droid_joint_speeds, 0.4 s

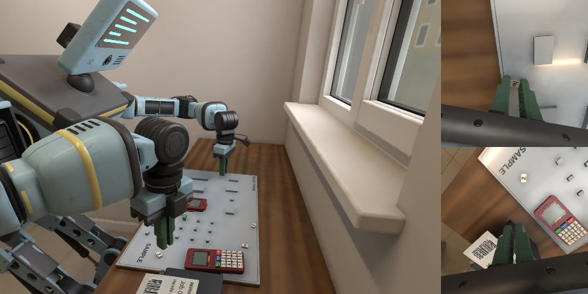R joints 135 59 -90 114 -82 96 -94, 477 -289 114, 0 0 -100, 52 86 0, 6. L joints 117 44 -83 98 85 -93 -145, 548 230 27, 0 0 -100, -32 -95 0, 14. Torso joints 281. Base. Camera 613 -682 460, -8 94 -34, 99 10 4

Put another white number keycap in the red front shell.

[0.00, 0.00, 0.00, 0.00, 0.00, 0.00, 0.00, 0.93, 0.07, -0.02, 0.07, 0.04, 0.07, -0.11, 0.28, 0.91, 0.000, 0.000, 0.000, 0.000]
